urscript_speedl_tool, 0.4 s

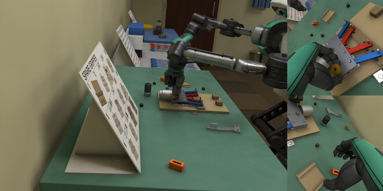R 199 318 1390, 0 100 1, -87 1 -50, 67, tips 15 6 125, 21 88 126, 4 88 126, -12 88 122, -28 90 109. L 154 391 1087, -1 100 -1, -9 -1 -100, 22, tips 16 -29 123, 24 -65 125, 5 -67 125, -10 -42 56, -22 -42 51. Base. Camera 446, 2 35 94, 100 -5 0

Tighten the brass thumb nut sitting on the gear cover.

speedl(in_tool([0.000, 0.000, 0.000, 0.00, 0.00, 0.00]), a=5) # right
rq_move(79) # right
set_thumb([0.000, 0.000, 0.000]) # right
set_index([0.000, 0.000, 0.000]) # right
set_middle([0.000, 0.000, 0.000]) # right
set_ring([0.000, 0.000, 0.000]) # right
set_little([0.000, 0.000, 0.000]) # right
speedl(in_tool([0.000, 0.000, -0.002, 0.02, 0.01, 0.45]), a=5) # left
rq_move(237) # left
set_thumb([-0.003, -0.002, 0.000]) # left
set_index([0.000, 0.000, 0.000]) # left
set_middle([0.000, 0.000, 0.000]) # left
set_ring([-0.002, -0.002, 0.001]) # left
set_little([0.000, 0.000, 0.000]) # left
set_base([0.000, 0.000, 0.000])
